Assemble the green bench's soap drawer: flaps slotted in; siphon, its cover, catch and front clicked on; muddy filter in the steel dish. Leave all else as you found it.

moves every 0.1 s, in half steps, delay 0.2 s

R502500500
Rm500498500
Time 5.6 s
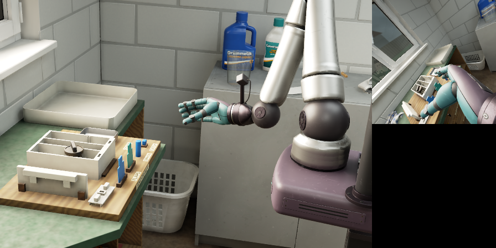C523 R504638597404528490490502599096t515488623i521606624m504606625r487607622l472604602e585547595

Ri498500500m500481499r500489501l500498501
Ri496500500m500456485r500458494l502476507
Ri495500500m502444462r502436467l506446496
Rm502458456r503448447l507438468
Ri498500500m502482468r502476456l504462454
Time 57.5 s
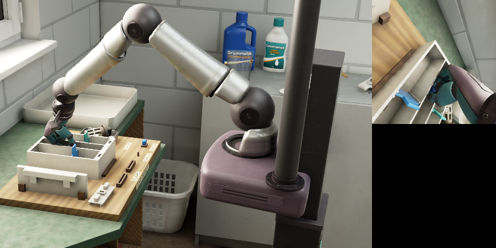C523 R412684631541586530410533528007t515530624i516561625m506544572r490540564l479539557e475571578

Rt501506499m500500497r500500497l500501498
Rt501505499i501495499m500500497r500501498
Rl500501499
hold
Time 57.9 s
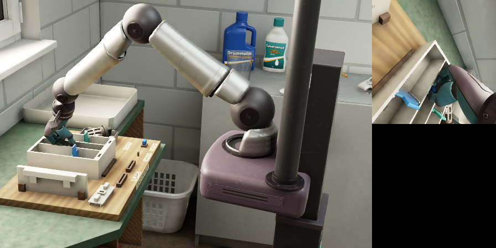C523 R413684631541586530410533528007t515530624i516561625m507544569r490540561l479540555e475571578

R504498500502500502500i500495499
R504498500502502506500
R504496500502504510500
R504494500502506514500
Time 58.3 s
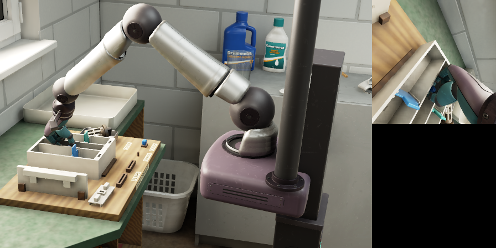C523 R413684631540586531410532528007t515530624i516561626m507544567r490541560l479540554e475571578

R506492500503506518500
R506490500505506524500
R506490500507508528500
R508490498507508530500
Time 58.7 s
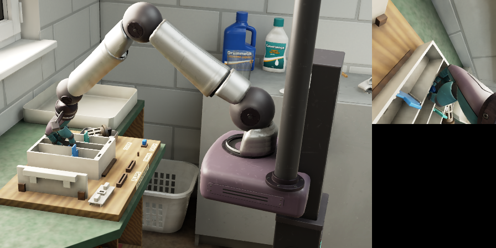C523 R413684631535589531408525531007t515530624i515561626m507544567r490541560l479540554e476570575

R508490498507506530500
R508488496509504530500
R506486496509502528500
R506484494507500524500
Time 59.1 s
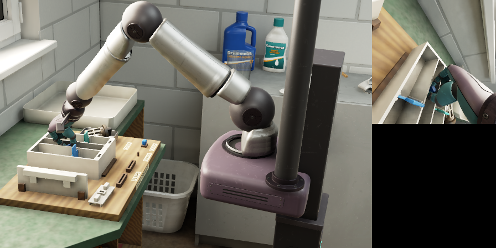C523 R413683630522592533407510535007t516530624i515561626m507544567r490541560l479540554e476568569

R504482494505498522500
R504478494505496518500
R504472494504494514500
R504466494502494510500
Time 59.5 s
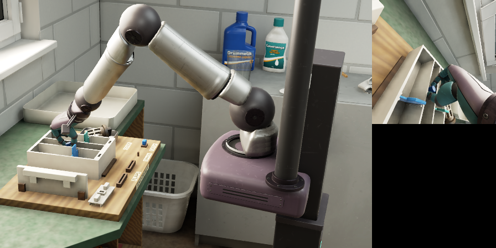C523 R413680630510593536407496535007t516530624i515561626m507544567r490541560l479540554e476568560

R504460496502492508500
R504458498500490504500
R504460498
R502466500
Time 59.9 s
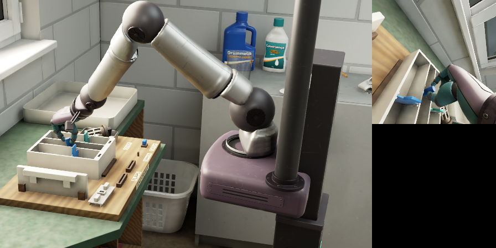C523 R413675629503592538406490532007t516530624i515561626m507544567r490541560l479540554e478565557

R502474500
hold
Rt500505499m500500501l500500501
hold
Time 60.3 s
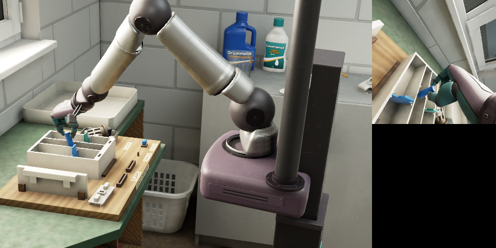C523 R413671628502592538405490529007t516530624i515561626m507544567r490541560l479540554e481561560

R502498500
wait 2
R502498502500490508500
R500498502500482516500
R500498502503476522500
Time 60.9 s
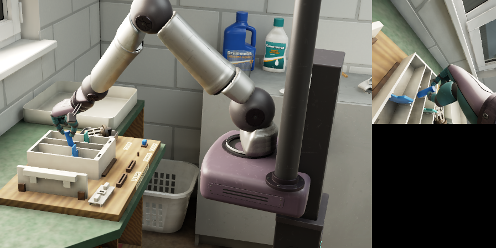C523 R413670628502592538405490529007t516530624i515561626m507544568r490541560l478540555e482560560

R500498502503472526500
R500498500503472526500
R500500502501472526500
R500500502501470526500
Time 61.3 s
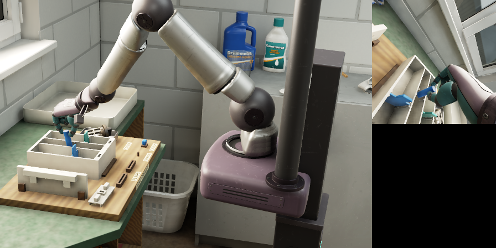C523 R412670629490592539404481519007t516530624i515561626m507544568r490541560l478540555e482560563

R500500502501472526500e489516540
R500500502501480520500
hold
R502498500
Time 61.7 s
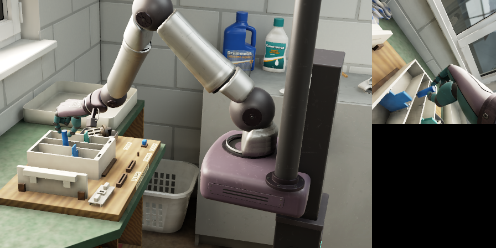C523 R411670629471589537405468504007t516530624i515561626m507544568r490541560l478540555e482561570

hold
hold
hold
hold
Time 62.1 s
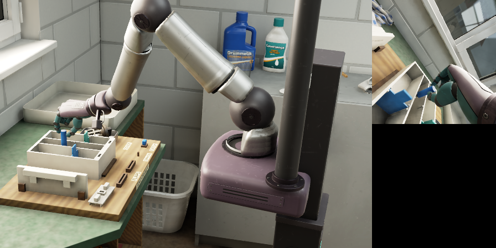C523 R410670629465587535407463499007t516530624i515561626m507544568r490541560l478540555e481562571

R502500500502500500500
R502504498
R502508498504500500500t499505499
R502510498
R502510498
R502510500
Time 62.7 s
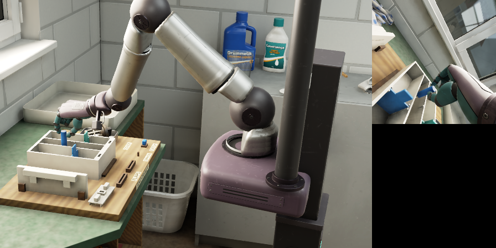C523 R410670628465587536407463499007t515530624i515561626m507544568r490541560l478540555e480562571

R502512500
R502514500
R504514500
R504516502
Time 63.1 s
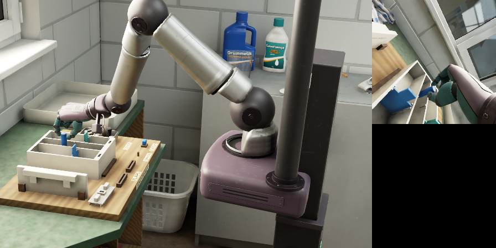C523 R410672628465586537407463499007t515530624i515561626m507544568r490541560l478540555e479564570

R504514502
R502514502
R502514500
R502516500
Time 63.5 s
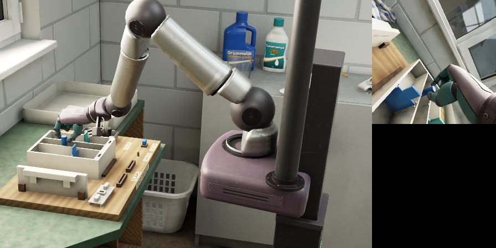C523 R411675628465586537407463499007t515530624i515561626m507544568r490541560l478540555e478566571

R502516500
R502516500
R502514500
R502514500
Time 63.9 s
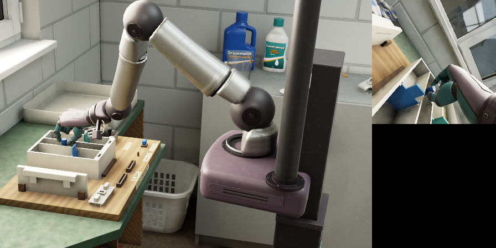C523 R411677628465586537407463499007t515530624i515561626m507544568r490541560l478540555e476568571

R502510502
hold
hold
hold
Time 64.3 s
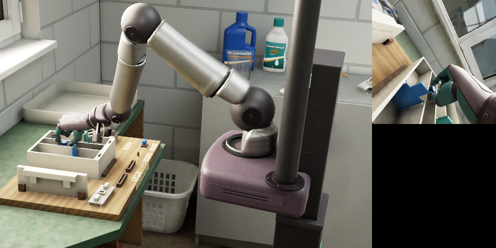C523 R411680628465586537407463499007t515530624i515561626m507544568r490541560l478540555e475570571

R502498500t501503499i501496499
R502496500498500500500t500501500i500499500
R502494500494502496500t500499500i500501500
R500492502486502492500t500497500i500503500
R498492504478504485500t500495500i500505500
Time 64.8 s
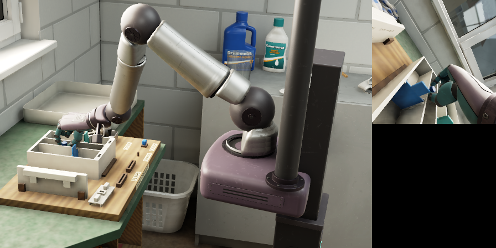C523 R411680628465586537407463499007t515530624i516561626m507544568r490541560l478540555e475570571

R498494506471506481500t500494500i499508500m500500502r500500502l500500502
R498494508467508475500t500497500i499506500
R498494510465508475500m500500502
R498494510465508475500m500500502r500500502l500500502
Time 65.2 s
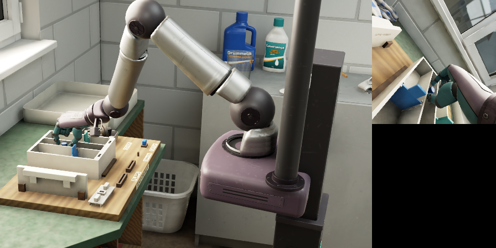C523 R410679628471592528405469504015t515525624i515566626m507544568r490541561l478540555e478566576

R498496512467508477500m500500502e549488591
R496494512471508479500m500500502r500500502e536498571
R496496512471508481500m499500502r500500502e511510536
R498500512473508481500l501499501e490516508
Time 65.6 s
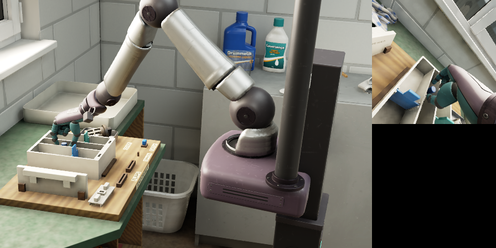C523 R410680628485598511402484512017t515524624i515570626m507544571r490541563l478540558e486562589

R500504508477506483500m500500502r500499502
R502504506484504484500
hold
hold
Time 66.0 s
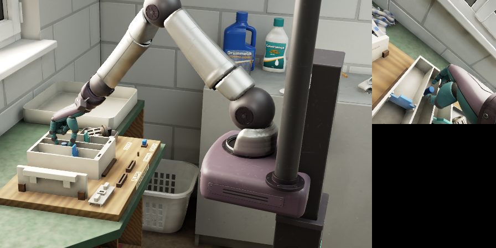C523 R410679630495600498402495517017t515524624i515570626m506544573r490541565l479539559e487564593

hold
hold
hold
hold
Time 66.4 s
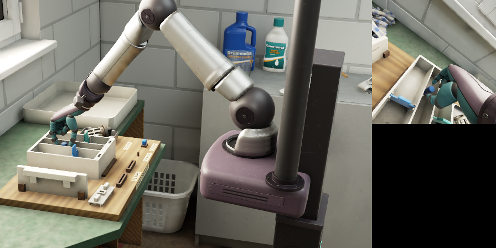C523 R410680630499600493402501518017t515524624i515570626m507544574r491540566l479539559e484565591

R504502498t500505500i500493500
R504504496
Rt500505500i500493500
R504502498t500504500i501493500
Rt500504500i501493500
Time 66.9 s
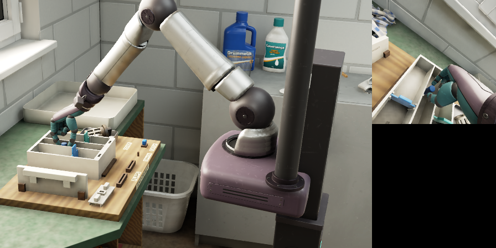C523 R410680630499600493402501518011t515528624i515564626m507544574r491540566l479539559e484565591

Rt500504500
Rt500501500
Rt501515495i503481493m500500499r500500499l500500499
Rt504530487i507467483m500500497r500500497l500500497
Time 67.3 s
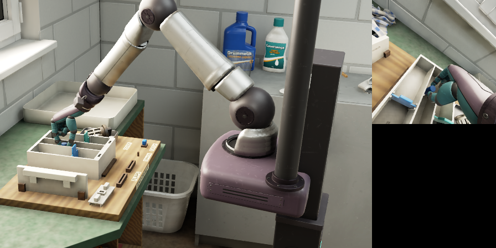C523 R410681630499600493402500518006t515531625i515561627m507544574r491540566l479539559e485565591

Rt505539479i509458474
Rm500500497r500500497
Ri509460475m500500497r500500497l501501498
Rt506537481m500500497l501501498
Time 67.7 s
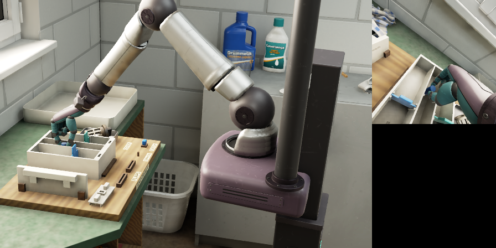C523 R410681630499600494402500518003t515533624i516559626m507544571r491540563l479539557e485565591

Rm500500497r499500497l501501498
Rm500500497r499500497l500500498
R502504500
R502508500m500500497r500501497l500500498
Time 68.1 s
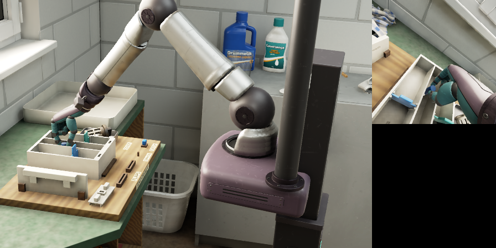C523 R410681630499600493402500518003t515534624i516559626m507544568r490540560l479540554e485565591

R502512500
R504516500m500500497l500501498
R504522500
R504526498m500501498r500502499l500501499
R504530498
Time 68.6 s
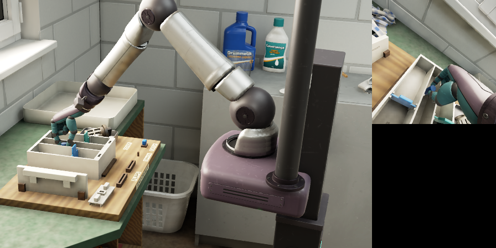C523 R410681630499600494402500518003t515534624i516559626m507544564r490541557l479541552e484566592

R504534498
R506536498
R500500502500500500500
hold
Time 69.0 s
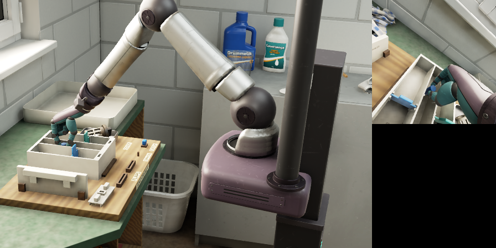C523 R410682630498600494402499518004t515533624i516558626m507545563r490542556l478542551e484566592

hold
hold
hold
hold
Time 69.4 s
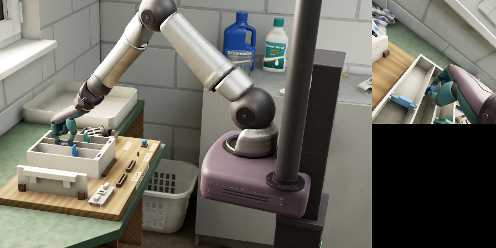C523 R410681630498600494402499518004t515533624i516558625m507545563r490542556l478542551e484566592

Rt504533484i507466481
R502496500t501515495i502484494
R502480500t500499500i500501500
R502462500498502500500t500498500i500503500
R506446498490510506500t501496500i500504500
R512442494480518513500t500488499i499514499m500499504r500500503l500499503
R522452483471526517500t500477500i499525499r500499504
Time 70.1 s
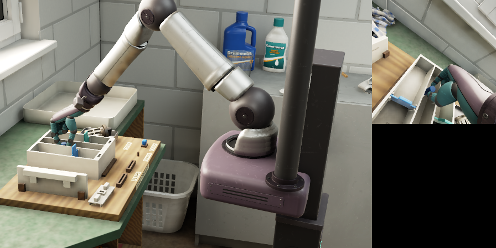C523 R409680630498600494402500519008t515530624i516560626m507545563r490542556l478542551e485565591

R529460475467532521500t500469501i500533500m500499507r500497504l501498506
R537470465465534523500t500469499i500532498m499500506r500498505
R543478457467536525500t500479498i500521498m499500506r500499505l500500503
R547486451467536525500i500510498m500500505l500500502
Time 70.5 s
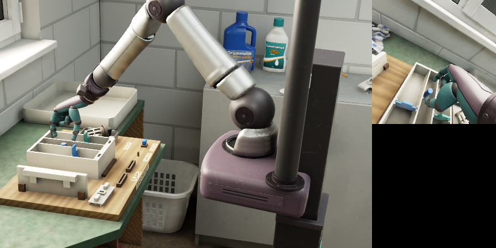C523 R411672628489598482405495530040t515509625i515584626m507544567r490541560l478540554e490559591

R546492447469538527500l500500502
R548496445471538527500r500500502
R550500442475540527500
R552502442477542527500
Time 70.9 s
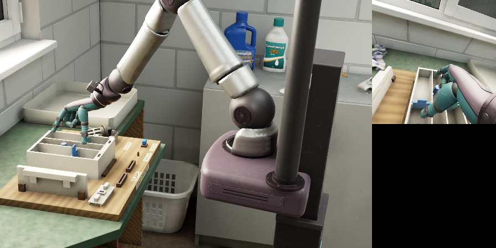C523 R417669620472591469413490549071t515488623i515606624m506544574r490540565l479540558e498554594

R554504440479544527500
R554506438481546525500
R556506436483548525500
R558504434485550522500
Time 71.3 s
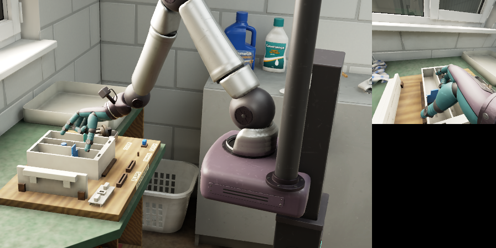C523 R424668610452581465428486568071t515488623i515606624m507544574r490540566l479540559e497552589

R560506432487550518500
R560506430488552516500
R558508428490554512500
R558512426492554508500
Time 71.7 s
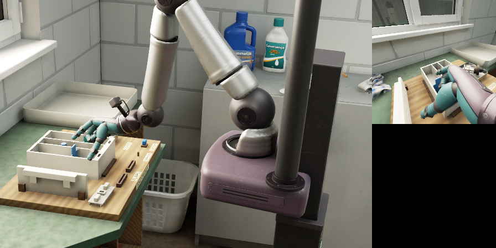C523 R431669600435571473449486585072t515488623i515606624m507544574r490540566l479540559e493553581

R558516426492554504500
R556524428492554500500
R552532434490554496500
R544544441488554492500
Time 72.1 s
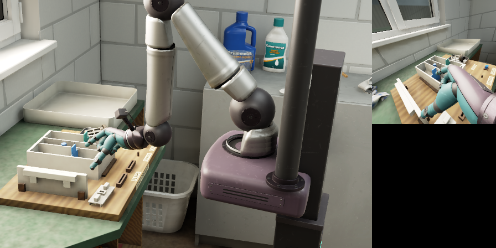C523 R439670589425566489475488596072t515488623i515606624m507544574r490540566l479540559e488555570

R537554451486552488500
R527558461486546486500
R519554475488538486500
R512544486490530490500
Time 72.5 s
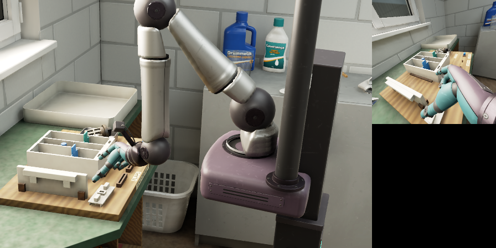C523 R446677579427568508506495600072t515488623i515606624m507544574r490540566l479540559e482560559

R506530494492520492500
R504518498494512494500
hold
hold
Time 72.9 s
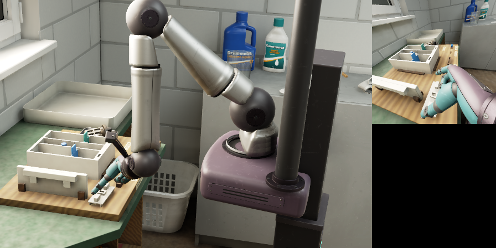C523 R448684577433572515521499598072t515488623i515606624m507544574r490540566l479540559e479563558

hold
hold
hold
hold
R502500502
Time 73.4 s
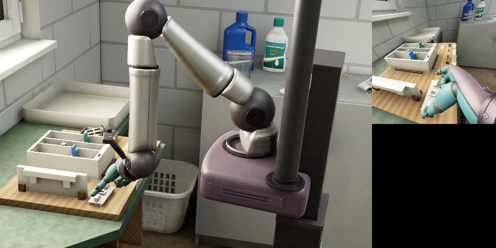C523 R448685577434574516523500597072t515488623i515606624m507544574r490540566l479540559e479564558

R502500504
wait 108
R502508500
R504518500500500502500
R504526500
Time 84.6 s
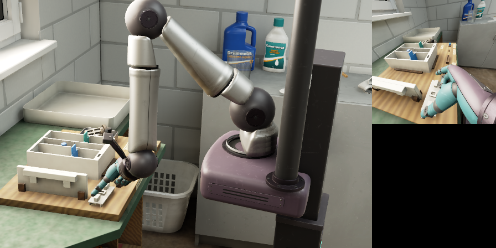C523 R448685577434574516523500597072t515488623i515606624m507544574r490540566l479540559e479564559

R504530500
R502526500
R502520500
R502512502
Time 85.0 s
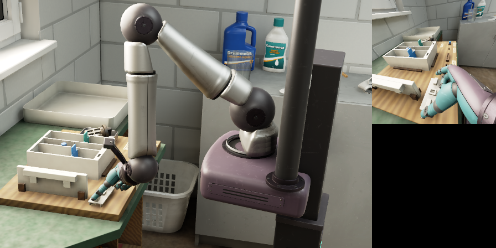C523 R448689577434573516523500597072t515488623i515606624m507544574r490540566l479540559e476567558

hold
hold
hold
hold
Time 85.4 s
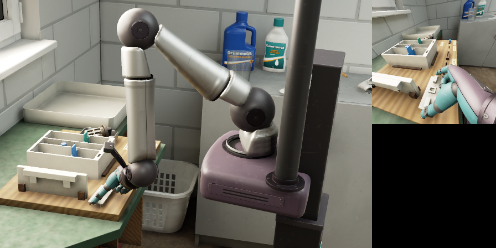C523 R448691577434573516523500597072t515488623i515606624m507544574r490540566l479540559e474570557

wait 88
Rt500508502i500492502
Rt500511502i500489502
hold
Rt500508502i500493502
Rt501524503i501476503m500500497r500501498l500500499
Rt501541500i502458500r500500497l500500497
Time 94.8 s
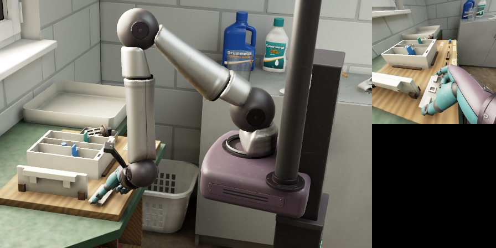C523 R448691577434573516523500597062t515494624i515599625m507544574r490540566l479540559e474570557

Rt502548497i503452497m500500497l501500497
R502494500t501547497m500500497r500500497
R502484500m500500497r500500497l501501498
R504466502502492506500m500500497l500500498
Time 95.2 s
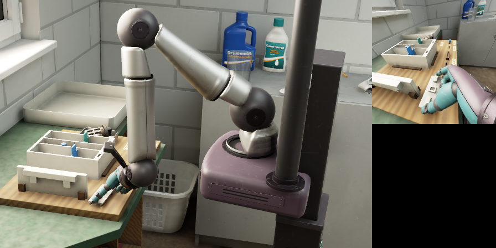C523 R448691577434573516523500597060t516496625i515598626m507544571r490540564l479540557e474570557

R504450504504482514500m500500497r500500497l500500498
R506432506505470522500m500500497l500500498
R504420506503462526500m500500497r500500497l500501498
R502412510501456528500
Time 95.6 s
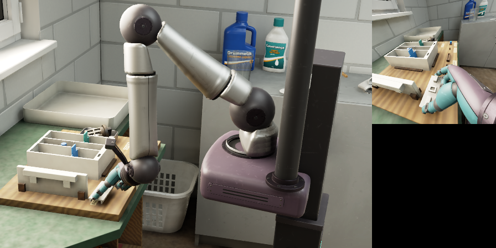C523 R448687577432572514520500598060t515496625i516598625m507544568r491540560l479540554e476567557

R498410516499454526500m500500497r499501498l500501498
R491410524499452524500
R481414535497452522500
R468426551497450518500t503546497m500501499r500501499l500501499
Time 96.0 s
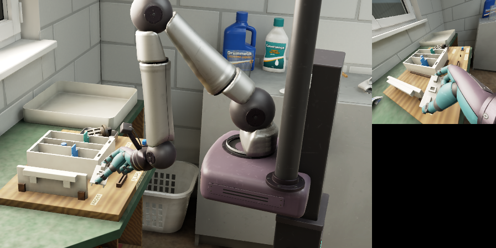C523 R447673578420560497496500600060t515496625i516598625m507544564r490541557l479541552e485557561

R454440565496450516500
R444460578496448510500
R439478586496446506500r500502499
R435494592498446502500e517512592
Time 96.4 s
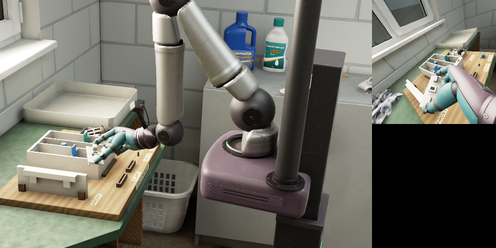C523 R442662584418553477473500596060t515496625i516598625m507545562r490541556l478542551e493551570

R435504594500446500500
R435512594502446496500
R435514592506446492500
R433514590508448490500
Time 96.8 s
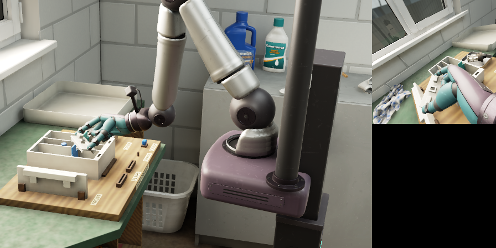C523 R432660596426549454447501585060t515496625i516598625m507545562r490543556l478542551e497551584

R433512588512450488500
R435512584514450486500
R436512582518452485500
R438514578522452483500
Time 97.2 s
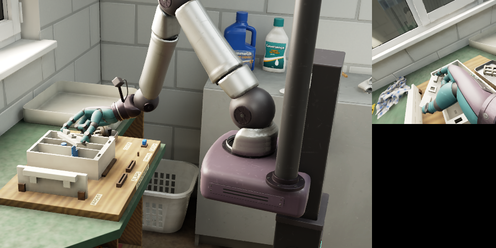C523 R422662609444553437426501567060t515497625i516598625m507545562r490543556l478542551e496557596

R438514572524454485500
R442518568526456485500
R446522560526458487500
R454526551526462489500
